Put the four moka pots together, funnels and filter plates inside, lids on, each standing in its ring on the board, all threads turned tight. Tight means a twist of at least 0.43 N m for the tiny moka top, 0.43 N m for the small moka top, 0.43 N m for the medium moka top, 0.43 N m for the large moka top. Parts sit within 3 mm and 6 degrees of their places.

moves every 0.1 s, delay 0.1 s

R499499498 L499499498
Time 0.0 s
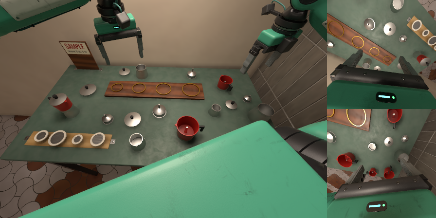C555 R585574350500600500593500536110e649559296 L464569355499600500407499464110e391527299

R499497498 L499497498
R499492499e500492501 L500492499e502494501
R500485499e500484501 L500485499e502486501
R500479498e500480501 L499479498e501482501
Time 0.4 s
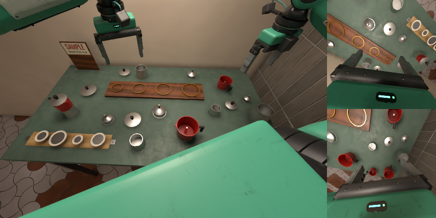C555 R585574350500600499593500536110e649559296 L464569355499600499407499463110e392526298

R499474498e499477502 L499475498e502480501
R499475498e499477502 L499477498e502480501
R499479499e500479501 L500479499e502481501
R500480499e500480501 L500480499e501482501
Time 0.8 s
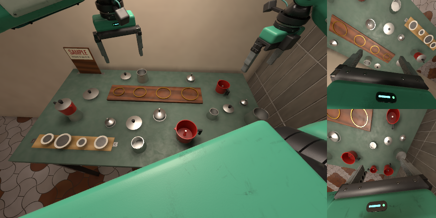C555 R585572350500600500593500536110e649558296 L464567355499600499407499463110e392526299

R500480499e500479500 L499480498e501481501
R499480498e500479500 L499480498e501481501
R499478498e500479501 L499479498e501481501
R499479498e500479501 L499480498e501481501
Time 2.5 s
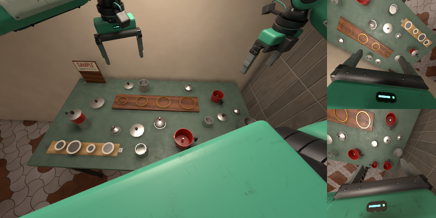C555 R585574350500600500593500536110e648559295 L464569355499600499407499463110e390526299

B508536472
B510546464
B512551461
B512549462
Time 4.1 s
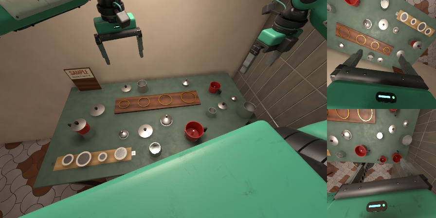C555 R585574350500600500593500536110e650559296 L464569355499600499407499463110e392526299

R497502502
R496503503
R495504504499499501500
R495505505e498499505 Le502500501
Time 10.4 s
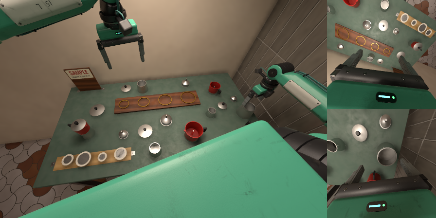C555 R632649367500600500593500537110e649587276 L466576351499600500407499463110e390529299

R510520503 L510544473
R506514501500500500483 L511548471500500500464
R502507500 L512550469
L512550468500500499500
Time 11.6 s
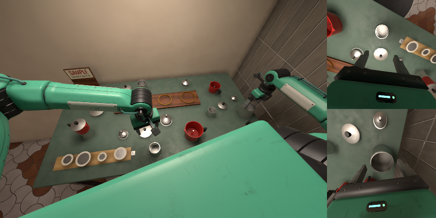C555 R635656369500600500593500537093e649587277 L482642313500600500407500464074e393564303

L509542475
L508536479
L505526486
L503517492
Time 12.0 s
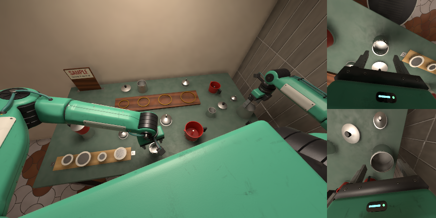C555 R635656369500600500593500537093e649587277 L486658304500600500407500464074e397575303

L501509495
hold
hold
L499499499
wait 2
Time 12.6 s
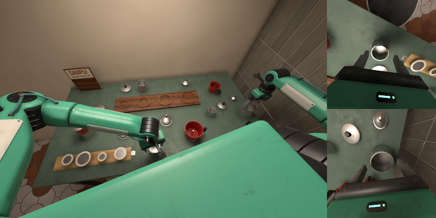C555 R635656369500600500593500537093e649587277 L486661303500600500407500464074e397577303

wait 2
R498498500
R496498501 L499499498
hold
R498498499
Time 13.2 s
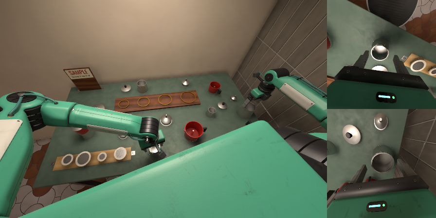C555 R634655369500600500593500537093e649587278 L486660303500600500407500464074e397577303

hold
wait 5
R501499497 L501502499
R502500496 L503506500
R503502496 L503510500
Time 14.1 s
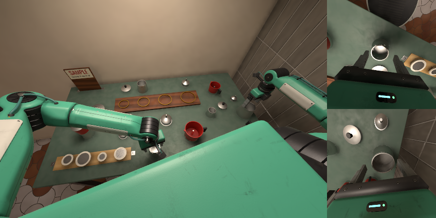C555 R634655369500600500593500537093e649587277 L486661303500600500407500464074e398578303

R504505496e500499499 L502513500
R502509496e500499500 L500511500500500500500
R500512498 L500507499
R499511499
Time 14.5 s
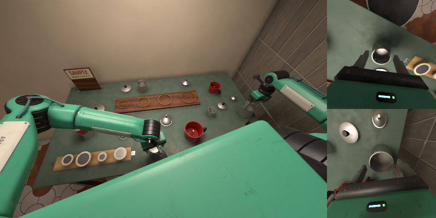C555 R635659368500600499593500537093e648588277 L487667304500600500407500464074e399581303

R499507499 L499500499
R500503498
hold
hold
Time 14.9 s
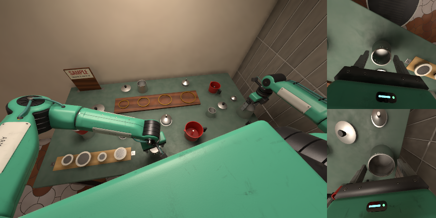C555 R636663368500600500593500537093e648589277 L487667304500600500407500464074e399581303

hold
R499499499501500500473 L500499499500500500473
hold
hold
hold
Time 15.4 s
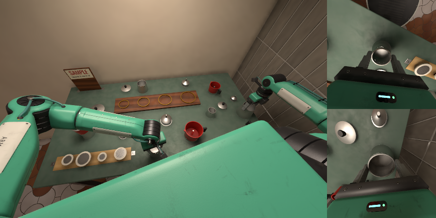C555 R636663368500600500593500537077e648589277 L487667304500600500407500464057e400581303

R499495498 L499497498
R499491498 L499493498
R498484499 L499486500
R496477500 L498478503
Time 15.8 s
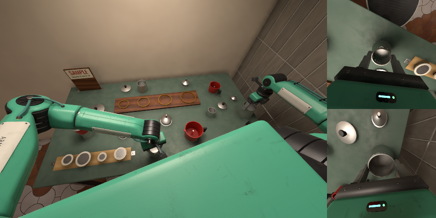C555 R635661368500600500593500537076e648588276 L487665303500600500407500464057e399579303

R488473503 L496474512
R476473507 L492476523
R463477512 L488481536
R453480516e499476533 L485486547
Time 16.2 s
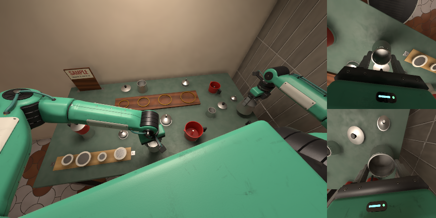C555 R628650371500600500593500537076e648584282 L485655312500600500407500464057e395572304

R453484515 L486491547
R461487512 L488496538
R468489509 L490498531
R471489507e491504521 L491497529
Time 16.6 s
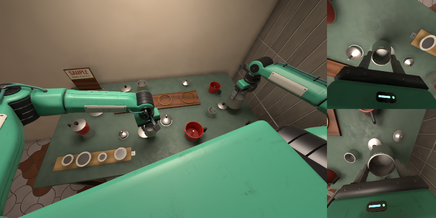C555 R609645377501600500593499537076e648574294 L479653331500600499407500464057e395569303

R468489508e486527518 L490498532
R464490511 L489499536
R461490513 L488499539
R454493515 L486500545
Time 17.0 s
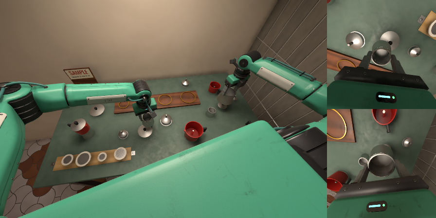C555 R595641382500600500593500536076e640586303 L475652347500600499407500464057e397569305

R447496516 L484502551
R445501517 L483503554
R445507518 L484503553
R446512517 L485503548
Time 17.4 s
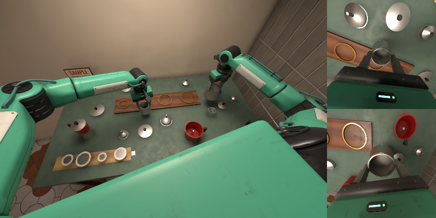C555 R572641390500600500593500537076e623601317 L468654370500600499407500464057e406571308

R449514516 L487503542
R454513514 L490502531
R459511512 L494501519
R469508508 L497499508
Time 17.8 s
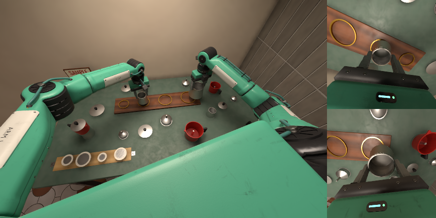C555 R551648397501600500593500537076e606609326 L463656387500600499407500464057e417574310

R480504504 L498498502
R490501501
R497499500
R499498499
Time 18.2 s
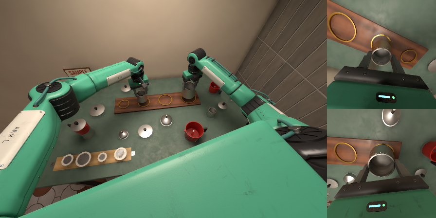C555 R543651400500600500593500537076e601611329 L463656389500600500407500464057e418574310

hold
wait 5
L500498498
hold
L500498497
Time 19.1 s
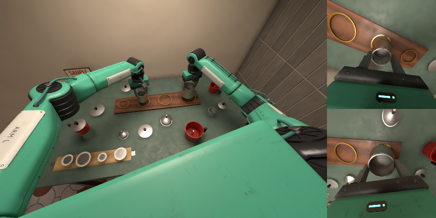C555 R543651400500600500593500537076e601611329 L463656389500600500407500464057e418574310

hold
hold
hold
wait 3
R502503497 L501503497
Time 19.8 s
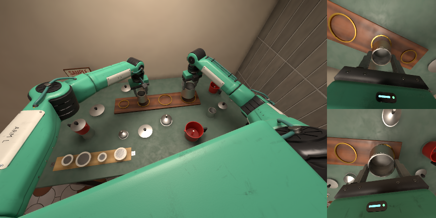C555 R543651400500600500593500537076e601611329 L463656388500600500407500464057e418574310

R504508495 L502508495
R504512495 L502511495
R504513495 L501511496
R502511497 L500511496
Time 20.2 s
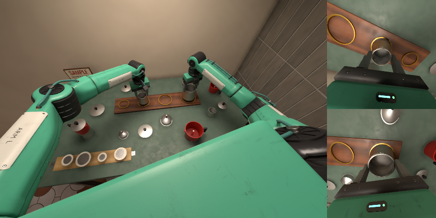C555 R545656398500600500593500537076e603613326 L464660387500600500407500464057e419577310

R500508498 L500508497
R499506498 L499505498
R499504498 L499503498
L499501498
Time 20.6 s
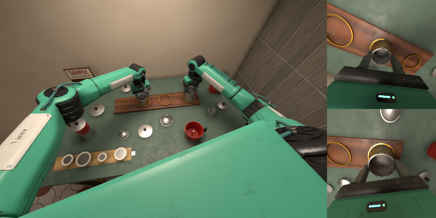C555 R545660398500600500593500537076e603614325 L464664387500600500407500464057e420579310

hold
R500499499
hold
L499499498
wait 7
R499499499500500500512 L500498498500500500513
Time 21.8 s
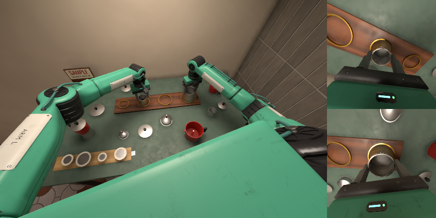C555 R545660398500600500593500537076e603614326 L464664387500600500407500464057e420579310

R499500499 L500499498
hold
hold
hold
R500496498 L499497499
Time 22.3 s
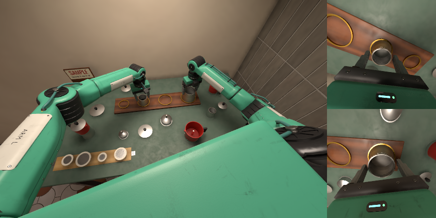C555 R545660398500600500593500537088e602614326 L464664387500600500407500464070e420579310

R500493498 L500495499
R500489499 L500491498
R500484499 L500485498
R504481495 L503482495
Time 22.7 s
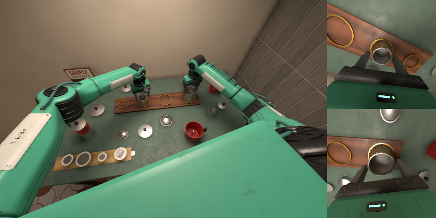C555 R545657398500600500593500537088e603612326 L464661387500600500407500464070e419577310

R509482489 L509483490
R518486481 L519487481
R526491472500500500475 L529491473500500500461
R533498466 L535495467
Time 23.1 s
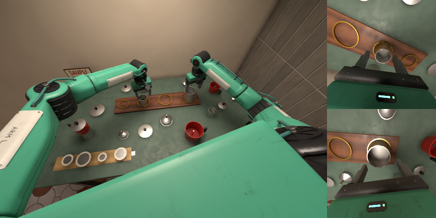C555 R551650393500600500593500537085e613610321 L471655381500600500407500464070e416573310

R536504463 L539498463
R536509462 L541499462
R535515463 L541499462
R532518467 L538501464
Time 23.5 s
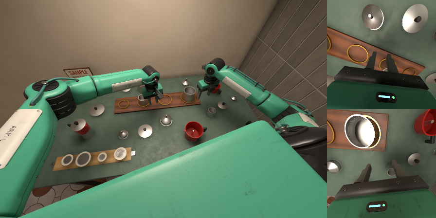C555 R567653377500600501593500537063e631602306 L488655366500600500407500464031e418572311

R527519472 L534503467
R519517479 L525504475
R511513487 L517505483
R505507493 L508504491
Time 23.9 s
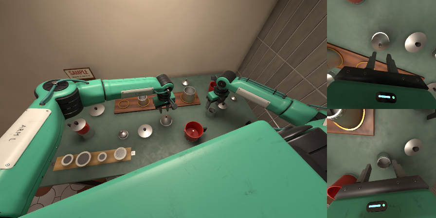C555 R577661367500600500593500537063e639595298 L501656354500600500407500464031e423574312

R501503497 L503502496
hold
hold
hold
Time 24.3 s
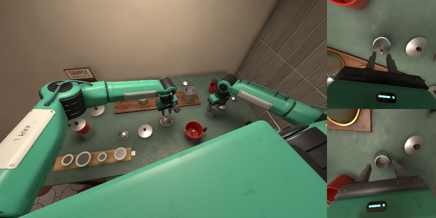C555 R578663366500600500593500537063e639595297 L503657353500600500407500464031e424574312

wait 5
R499499499
L499499499
hold
hold
L499499498
hold
hold
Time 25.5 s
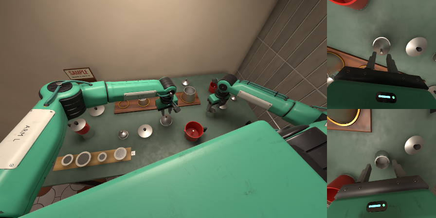C555 R578663366500600500593500537063e639595297 L503657353500600500407500464031e424574312

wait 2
R500503498 L499504499
R501507498 L499509498
R501510498 L500512498
R501511499 L500514499
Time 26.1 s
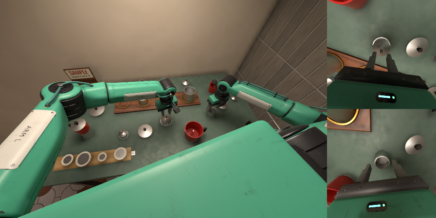C555 R578666365500600500593500537063e639596296 L503660352500600500407500464031e424577311

R501509499 L499512498
R500506498 L499508498
R499503498 L499503499500500500500
hold
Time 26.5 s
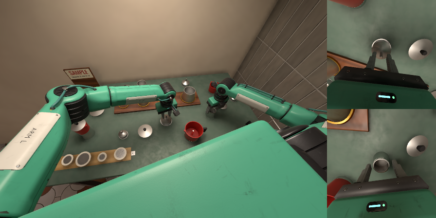C555 R579670365500600500593500537063e638598296 L503665352500600500407500464031e425579311

hold
R500499499500500500474 L500499499500500500469
hold
L499499498
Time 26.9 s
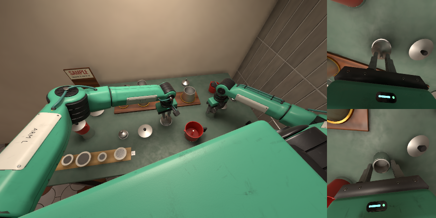C555 R579670365500600500593500537047e638598296 L503665353500600500407500464008e425579311

hold
R499498498 L499498499
R499494498 L500494499
R499488499 L500489499
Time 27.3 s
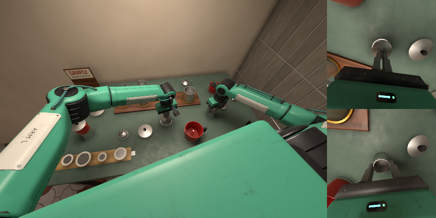C555 R579669365500600500593500537047e638598296 L503664352500600500407500464007e425578311

R497479499 L499481498
R492472499 L498472498
R481467501 L496467498
R470466503 L492467496
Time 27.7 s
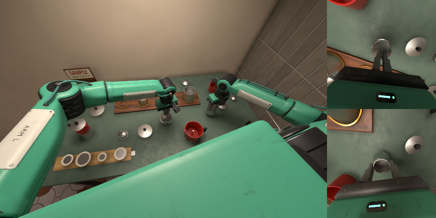C555 R574658366500600500593500537047e638595299 L502654352500600500407500464007e422572312

R459466504 L482470493
R451468505 L470473490
R446472505e461523536 L458477486
R444477506e464507541 L450480482
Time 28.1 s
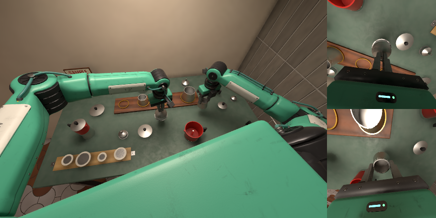C555 R554645368500600500593500537047e625605311 L490642348500600500407500464007e408564309

R442484506e464498543 L446481481
R441491506e460498541 L445482481
R441497506e457499537 L446482481
R440499506e454498535 L446482481
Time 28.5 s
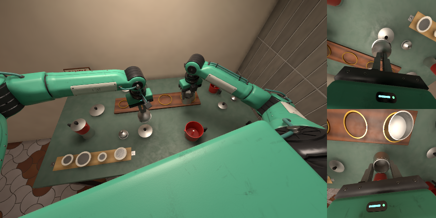C555 R528641372501600500593500536047e608604329 L467634340500600500407500464007e386557299

R440501506e450499531 L445482481
R440501506e446504525 L445482481
R439501506 L445482481
R439502506 L446482481500500501500
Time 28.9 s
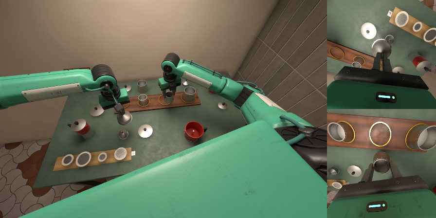C555 R502643375500600499593500536047e585606341 L443626332500600500407500464007e366552283

R439502506 L446481481
R440502506 L446482481
R440502506 L446482482e472491454
R440502506 L446483482e475491452
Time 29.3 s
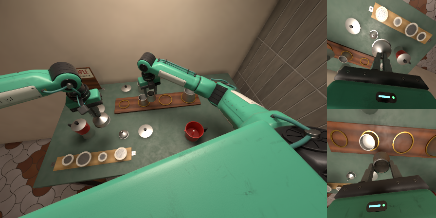C555 R475645379501600500593500536047e560606345 L419619325500600500407500464007e352548262

R441503506 L446486481e478495451
R442505506 L447489481e482499453
R446508506500500501500 L448492482e486499456
R452515505 L450495483
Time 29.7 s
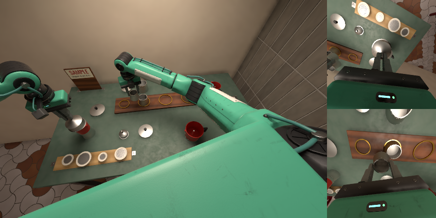C555 R449647382501600499593499536047e534601345 L395613317500600500407500464007e344546240

R460520505 L456496485
R467522504 L465497487
R477520503 L477498491
R486514502 L487498495
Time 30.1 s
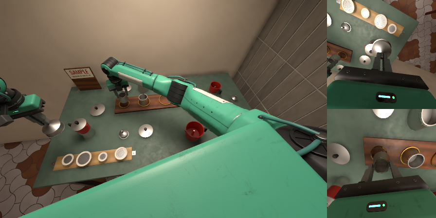C555 R434655384501600500593499536047e516598340 L379612311500600500407500464007e342548227

R494507501 L495498497
L500499499
R502500499
hold
